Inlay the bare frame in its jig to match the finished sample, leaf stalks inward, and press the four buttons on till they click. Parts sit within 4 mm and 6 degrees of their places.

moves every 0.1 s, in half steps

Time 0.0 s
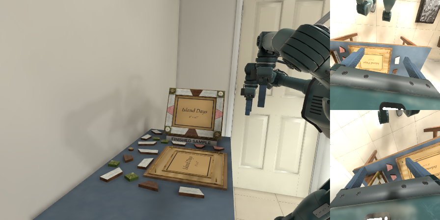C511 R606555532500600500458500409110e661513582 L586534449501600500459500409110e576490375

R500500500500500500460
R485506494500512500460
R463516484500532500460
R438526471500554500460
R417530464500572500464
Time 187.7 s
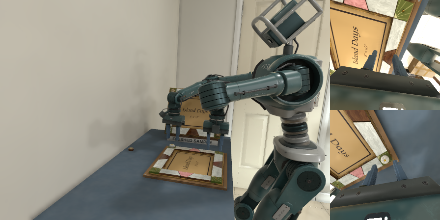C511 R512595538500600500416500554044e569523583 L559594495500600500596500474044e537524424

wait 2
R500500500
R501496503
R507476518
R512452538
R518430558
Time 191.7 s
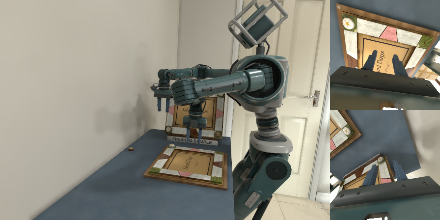C511 R498567583500600500416500554044e559508626 L538594517500600500596500474044e517524446

L478498516500516500500
L452496536500536500500
L429494554501554498500
L416498562499564497500
L417504560498564499500
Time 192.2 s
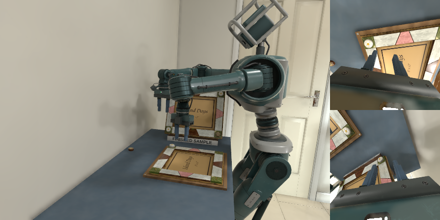C511 R498567583500600500416500554044e559508626 L522594529501600499577499436044e514521454

L429512552500556500500
L449522537503540499500
L472528520502522501500
L488518508500510500500
hold
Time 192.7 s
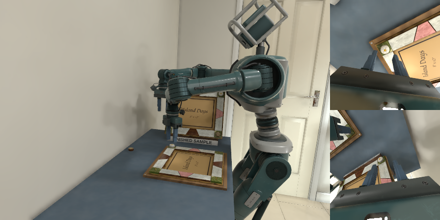C511 R498567583500600500416500554044e559508626 L512599536501600500558499418044e513523463

hold
hold
hold
L500502500
L504504502501498503500
L507508505501496503500
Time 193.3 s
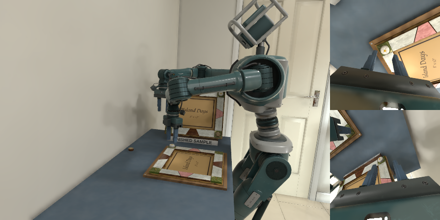C511 R498567583500600500416500554044e559508626 L513599536500600500559500419044e513523463

L508508506499494502500
hold
L500502500500500500500
hold
hold
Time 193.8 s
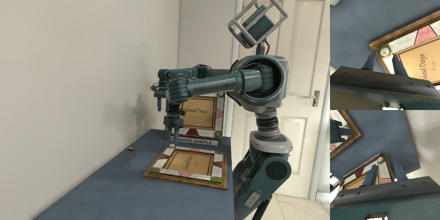C511 R498567583500600500416500554044e559508626 L513600537500600500560500420044e513524464

L500490500516500489494
L500482500531500474500
L498490495541500466500
L495504491544502464500
L494512493533500473500
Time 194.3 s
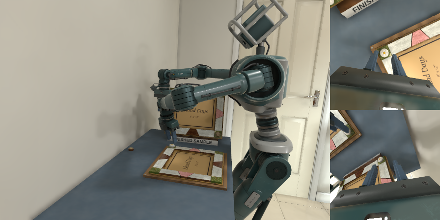C511 R498567583500600500416500554044e559508626 L513599536524592530561509422038e517529449

L496512498521500483500
L502508501
hold
L500500500500500500500
L500500500
L500498500497500501506
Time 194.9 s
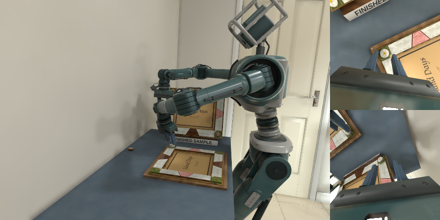C511 R498567583500600500416500554044e559508626 L512600536529589535562511422038e519533446

L499490497485500513500
L498484499470500524500
L502490505460500533500
L507500509456498536500
L506508507466498529500
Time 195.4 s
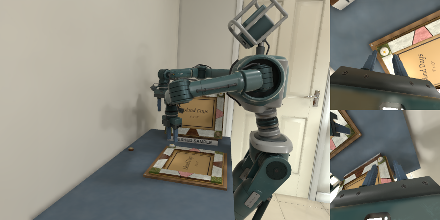C511 R498567583500600500416500554044e559508626 L513598537505600506560502420044e514525458

L501512503482500516500
L500510500492500508500
hold
hold
hold
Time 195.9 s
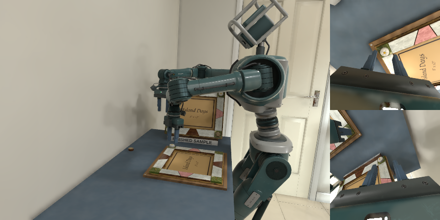C511 R498567583500600500416500554044e559508626 L513600537499600500560501420044e514524464

L500490500515500487494
L500482500531502474500
L498490495541502466500
L495504491543502462500
L493512495534500471500
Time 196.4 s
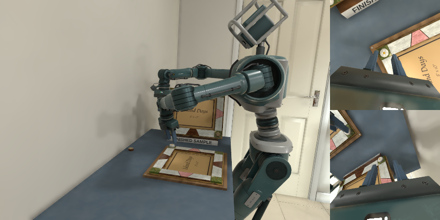C511 R498567583500600500416500554044e559508626 L513599536525592530561508421038e517529449

L496514498520500485500
L500510500509500493500
hold
hold
hold
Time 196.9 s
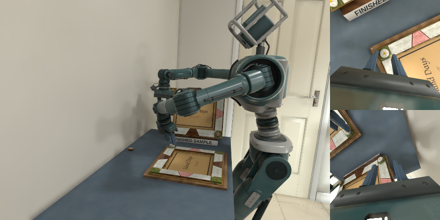C511 R498567583500600500416500554044e559508626 L512600536529589536562511422038e519533446

L498490499484500513506e487470516
L499480497467500525500
L505486504459500534500
L509500510455498537500
L505508509466498529500
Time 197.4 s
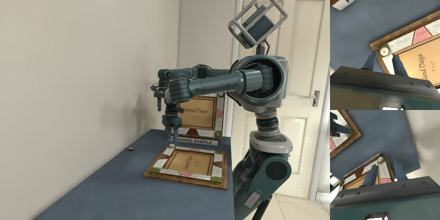C511 R498567583500600500416500554044e559508626 L513598537508599509560502420044e514523459

L501512503480500515500
L501510498491500507500
hold
hold
hold
hold
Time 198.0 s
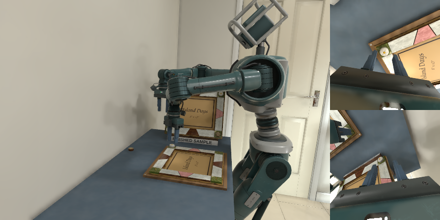C511 R498567583500600500416500554044e559508626 L514600537500600499560499420044e513522465

L497508501503500499468
L496516500
L496516498
L500514500
L500510500
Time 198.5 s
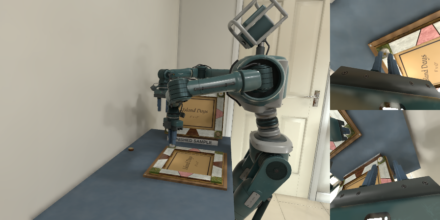C511 R498567583500600500416500554044e559508626 L513603537500600500560500420012e514524464

L500508500
L500510500
L500514500
L500516500
L500524500
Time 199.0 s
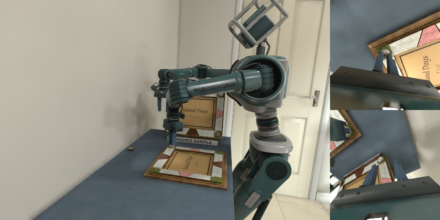C511 R499567583500600500416500554044e559508626 L513604537500600500560500420012e514525465

L500530500
L500536500
hold
L497502501
hold
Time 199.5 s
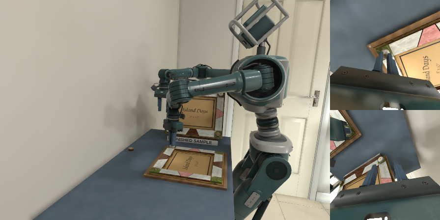C511 R499567583500600500416500554044e559509626 L513604537500600500560500420012e514525465

hold
hold
R500500500
hold
L500502500
L500500500
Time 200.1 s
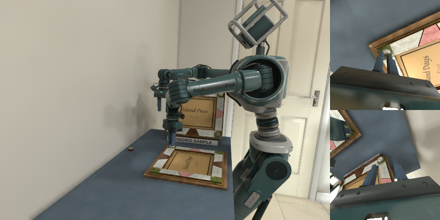C511 R498567583500600500416500554044e559508626 L512605537500600500560500420012e514525465

L500488500
L500476500
L481470498499506502500
L456472496498512504532
L426480494497518503500
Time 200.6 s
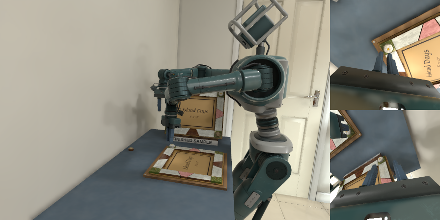C511 R498567583500600500416500554044e559508626 L508599537499600500557500418014e513522464

L403492493496524505500
L390498492498526506500
L390502492498526506500
L390506492497528507500
L394512493497528507500
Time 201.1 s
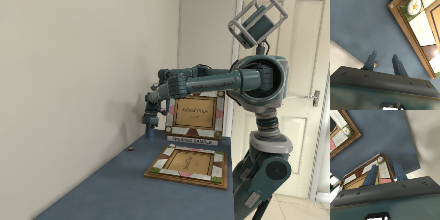C511 R498567583500600500416500554044e559508626 L479599534494600497535500406044e513522470

L400518494499526508500
L413526495499522506500
L441532496498516504500
L468534499498508504500
L485524500501504503500
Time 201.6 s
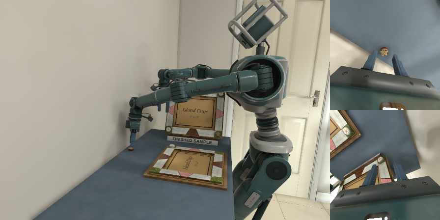C511 R498567583500600500416500554044e559508626 L459605533489599497519500402044e516528483

L496510500
hold
L500500500499500502500
L500500500
hold
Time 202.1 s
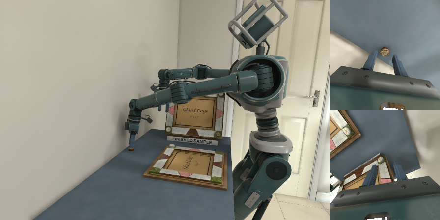C511 R498567583500600500416500554044e559508626 L459607533488599498518500402044e516528483

L500510500
L499520502
L499524502
L500520500
L500514500
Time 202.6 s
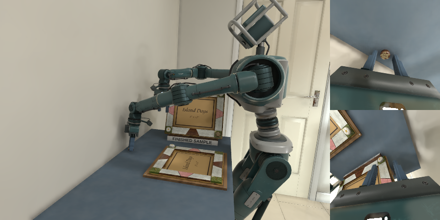C511 R498567583500600500416500554044e559508626 L458611533488599498518500402044e517531486

L500508500500500500474
hold
hold
hold
hold
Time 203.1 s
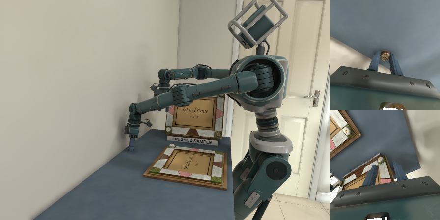C511 R498567583500600500416500554044e559508626 L458612533488599498518500402027e518532487

hold
hold
L500488500
L500474500
L504460491500492500500
L510450476500480500500
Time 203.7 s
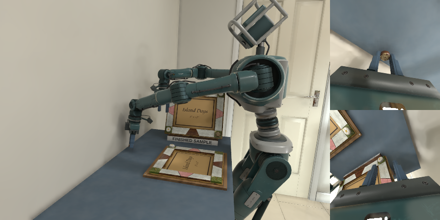C511 R498567583500600500416500554044e559508626 L459607532488599497520500402027e516528483

L524450449500468500500
L541458422500460500500
L549470408500456500500
L551480402501454498500
L552490400501454498500
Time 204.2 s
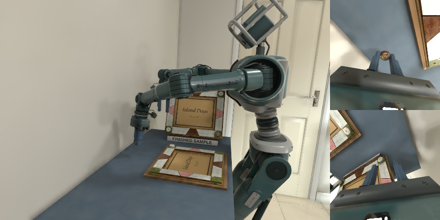C511 R498567583500600500416501554044e559508626 L469597512489599494554501416027e514519455

L553496399498454499500
L552498400498454499500
L550500400500454500500e537488409
L552504400500456500500e542488414
L551510402501456498500
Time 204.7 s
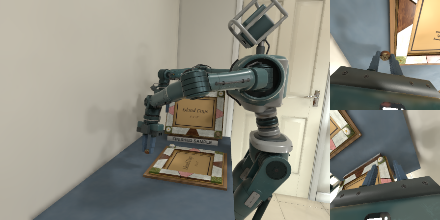C511 R498567583500600500416501554044e559508626 L485597482493599490586501450027e523516428

L547516411499458497500
L541520420498464499500
L529526443500474500500
L517528466500484500500
L509520484
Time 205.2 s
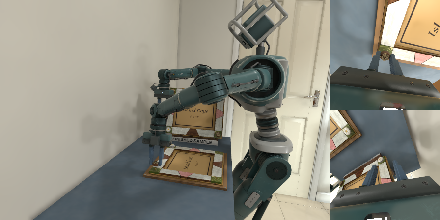C511 R498567583500600500416500554044e559508626 L493602466497599488596500473027e533517415

hold
hold
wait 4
L497498501
hold
hold
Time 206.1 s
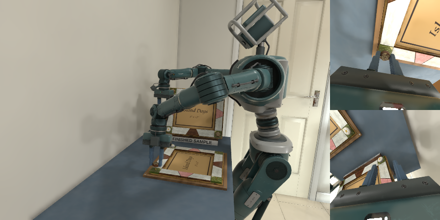C511 R498567583500600500416500554044e559508626 L493603466497599488596500473027e533517415

hold
L500508500
L501516503
L502518501
L500512500
L500508500
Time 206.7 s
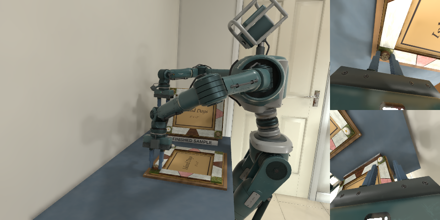C511 R498567583500600500416500554044e559508626 L493606466497599488596500473027e533518416

L500506500503500499500
hold
hold
hold
hold
